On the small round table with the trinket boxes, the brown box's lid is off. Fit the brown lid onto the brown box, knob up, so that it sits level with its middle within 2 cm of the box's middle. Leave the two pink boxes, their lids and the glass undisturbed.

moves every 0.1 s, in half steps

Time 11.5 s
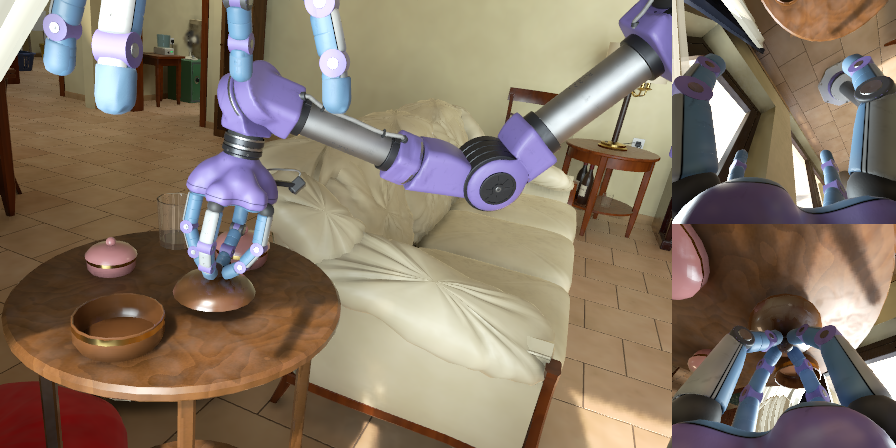C521 R464594439485598491478488403019t500483678i519501678m500521679r481500678 L475513353500600500515500599195t500610679i610500679m500390679r390500679

R500474500
R498482501
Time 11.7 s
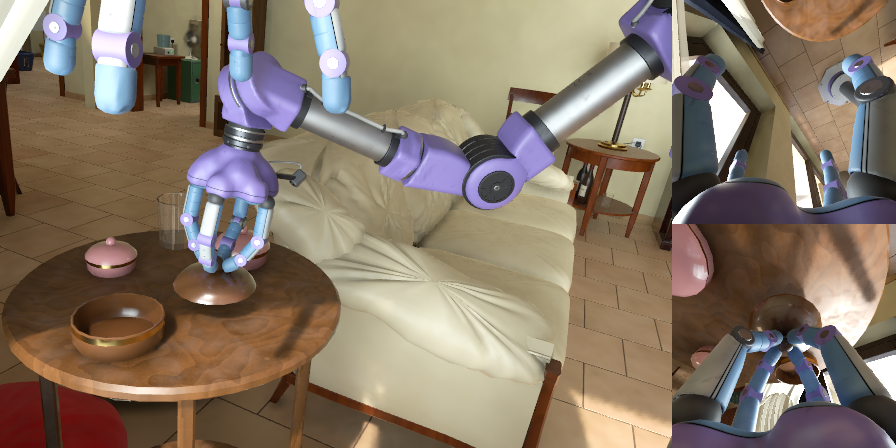C521 R464591439485598491478488403019t500483678i519501678m500521679r481500678 L475513353500600500515500599195t500610679i610500679m500390679r390500679

R498490501
R500496500
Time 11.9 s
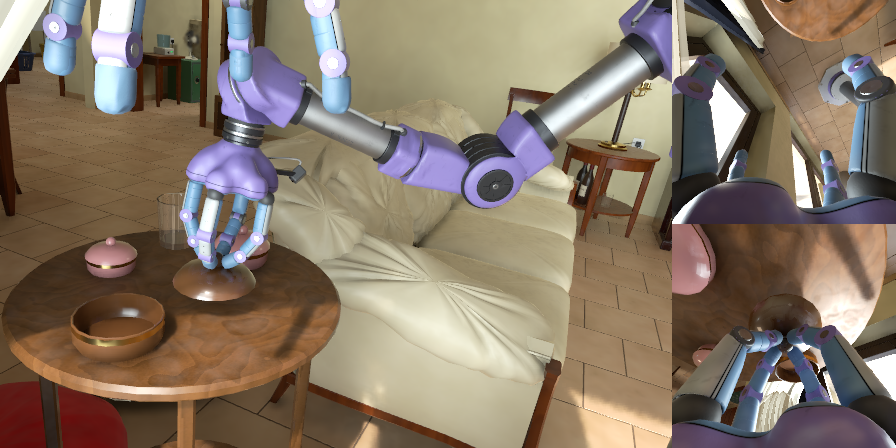C521 R464590439485599491479488403019t500483678i519501678m500521679r481500678 L475513353500600500515500599195t500610679i610500679m500390679r390500679

hold
hold
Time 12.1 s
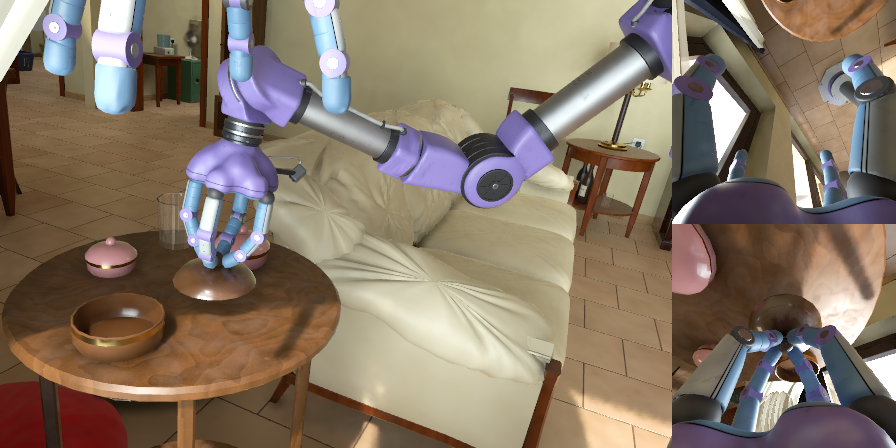C521 R464590439485599491478488403019t500483678i519501678m500521679r481500678 L475513353500600500515500599195t500610679i610500679m500390679r390500679

R496494495
R490488489
